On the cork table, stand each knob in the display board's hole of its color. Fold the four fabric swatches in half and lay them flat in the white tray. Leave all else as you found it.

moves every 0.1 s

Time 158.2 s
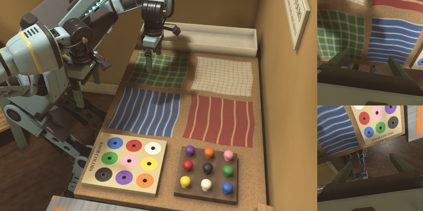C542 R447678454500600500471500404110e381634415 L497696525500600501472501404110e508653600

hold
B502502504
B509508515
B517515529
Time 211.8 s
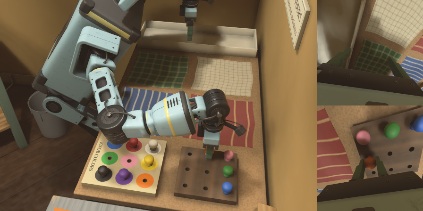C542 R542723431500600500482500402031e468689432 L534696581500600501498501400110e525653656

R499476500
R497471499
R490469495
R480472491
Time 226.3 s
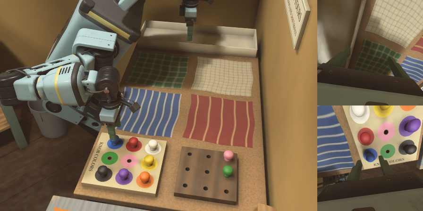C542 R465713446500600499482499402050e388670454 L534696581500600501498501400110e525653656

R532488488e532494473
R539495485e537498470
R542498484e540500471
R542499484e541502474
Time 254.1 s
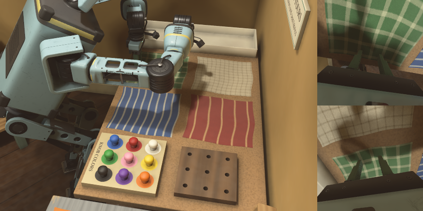C542 R526730559500600500482500402047e503684487 L477729570500600500482500402045e460670644

R501509497 L501507501
R500509498 L501508501
R501509499 L500508500
R501507499 L500507500
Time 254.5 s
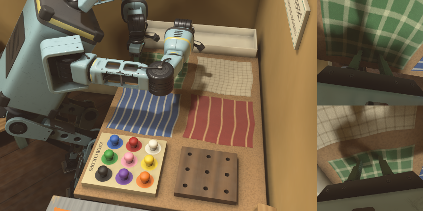C542 R526734558500600500482500402047e502686485 L477733571500600500482500402045e460672645

R500506500e500499500 L500506500
R500505500 L500505500
R500506500500500500497 L500506500
hold
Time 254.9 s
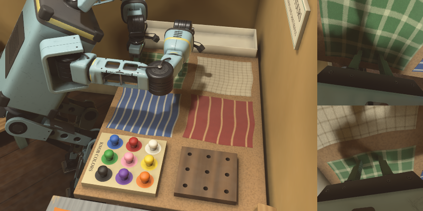C542 R526735558501600499482500402045e502685485 L477733570500600501482501402045e460672644

hold
hold
hold
R500506501501500501495 L500506500500500500494
hold
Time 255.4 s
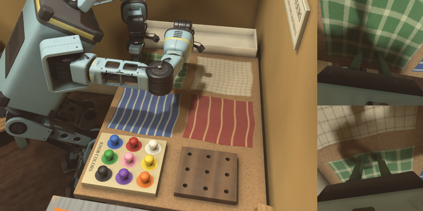C542 R526735557500600499482500402040e502685485 L477733570500600501482501402040e460672644

hold
hold
R500506501501500500495 L500506500500500500495
hold
hold
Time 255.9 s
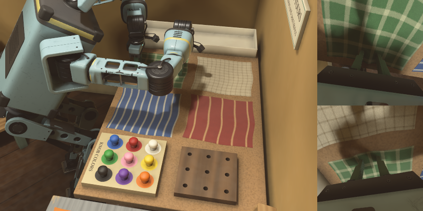C542 R526735557501600499482500402036e502685485 L477733570501600501482501402036e460672644

hold
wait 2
R500505502501500501494 L500505501500500500494
R500505502501500501490 L500505501500500500490
R500504502 L501504500
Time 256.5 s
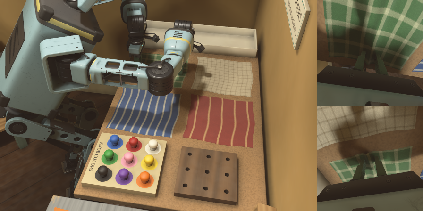C542 R526735557500600500482500402027e502685485 L477733570501600501482501402027e460672645

R500504501500500500492 L501504500500500500492
hold
R500503501501500500495 L500504501500500500495
hold
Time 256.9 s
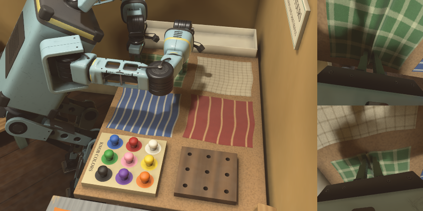C542 R526735558500600500482500402016e502685485 L477733570501600501482501402016e460672645

hold
R500503501500500500495 L500504500500500500494
hold
hold
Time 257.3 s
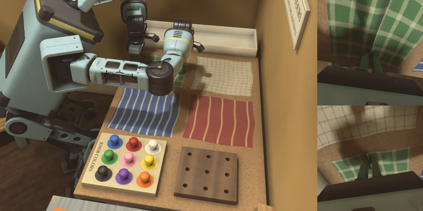C542 R526735558501600500482500402011e502685485 L477733570501600501482501402011e460672644

R500503501500500501494 L500504501500500501495
R500503501500500501494 L500504501500500501495
L500504500500500500495
hold
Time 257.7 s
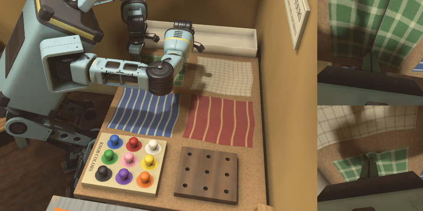C542 R526735558500600499482499402002e502685485 L477733570500600501482501402002e460672645

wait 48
R501501500 L500502500
R501499501 L500499500
R500495501 L500495501
R500490501 L500490501
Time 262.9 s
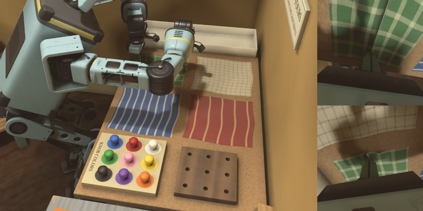C542 R526734558500600500482499402002e502685486 L477732571500600501482501402002e460672645

R500486501 L500486500
R500484501 L500484501
R500481501 L500482501
R500479501e500494502 L500480501e497487501
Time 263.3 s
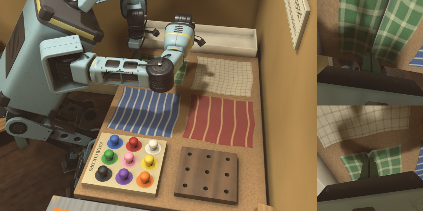C542 R526727559500600500482500402002e503682487 L477725571500600500482500402002e460669645

R500479501e500488501 L500479501e498485501
R500480501 L500479501
R500479501 L501479501
R500479501501499500500 L501479501
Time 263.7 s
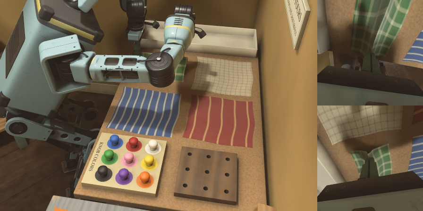C542 R526717559500600500482500402002e503677488 L477716571500600501482501402002e458663645

R500479501 L500479500
R500479501e499483504 L500479501
R500481502e498479503 L500481501499501500500
R500483501e498483502 L500483501
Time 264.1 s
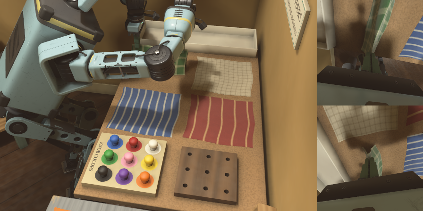C542 R526708560500600501483501402002e502670489 L477707572500600500482500402002e457659645

R500486501 L500486501
R500489500 L500489500
R500493500 L500493500
R500494500e498491500 L500495500
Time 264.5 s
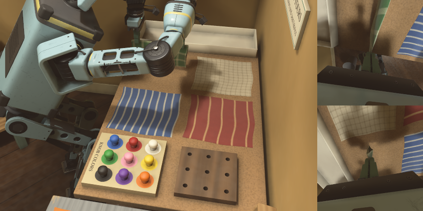C542 R526703560500600501483501402002e501667490 L477702572500600499482499402002e456656645

L500497500
R500499500
hold
hold
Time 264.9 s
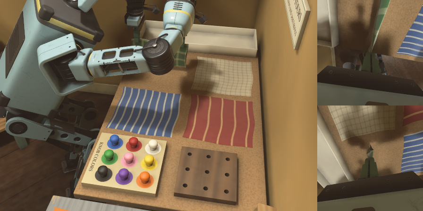C542 R526702560500600501483501402002e501665489 L477701572500600500482500402002e456656645

hold
hold
hold
hold
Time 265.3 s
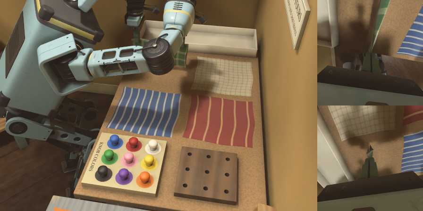C542 R526702560500600501483501402002e501665489 L477701572500600500482500402002e456656645

hold
hold
hold
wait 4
B501500500
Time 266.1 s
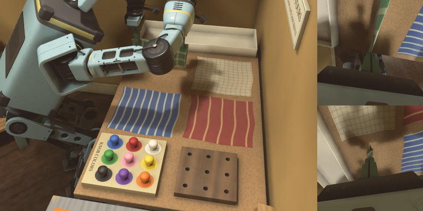C542 R526702560500600501483501402002e501666489 L477701572500600500482500402002e456656645

B503504500
B506510500
B510516500
B514522500
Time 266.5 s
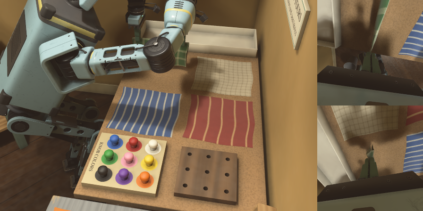C542 R527702564500600501483501402002e502666494 L479701576500600500482500402002e457656649

B517527499
B519531499
B521533500
B521533500
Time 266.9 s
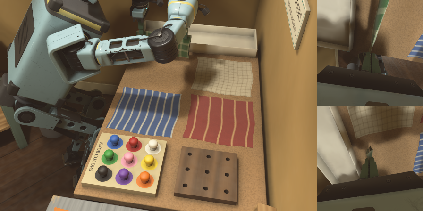C542 R531702579500600501482501402002e506666509 L482701591500600500481500402002e461656664

B520532499
B518530499
B516526500
B513520500
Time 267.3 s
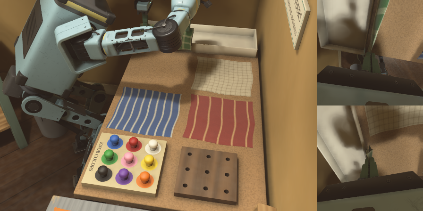C542 R535702595500600501482501402002e509665524 L486701607500600499481499402002e465656680

B509514500
B505508500
hold
hold
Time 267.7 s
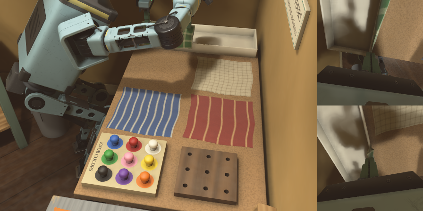C542 R536702599500600501482501402002e511665529 L487701611500600499481499402002e466656684

hold
hold
hold
hold
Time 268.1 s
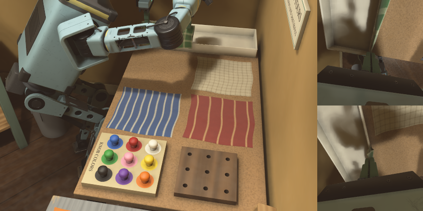C542 R536702599500600501482501402002e510666529 L487701611500600500481500402002e466656684

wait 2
R500501501 L500501501
R500502503 L500502503
R501504505499500500500 L501504505
R501505507 L501505506499500500500
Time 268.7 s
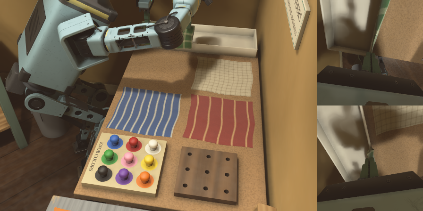C542 R536703600500600500482500402002e511666530 L487702612500600499481500402002e466657685

R501506509499500500500 L501506508
R502508511499500500500 L502508510499500500500
R502509512498500500500 L502509511499499501500
R502509513 L502510512499499501500
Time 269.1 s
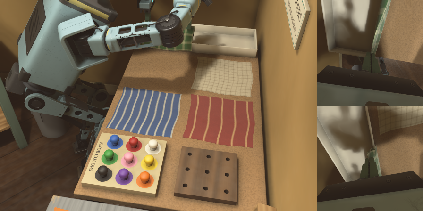C542 R537707605500600498482498402002e512667535 L488705616500600498482498402002e465660690

R502510513499500500500 L503510512498500500500
R502511513498500501500 L502510512
R502511512 L502511512499500501500
R502511511498500500500 L502512511499499501500
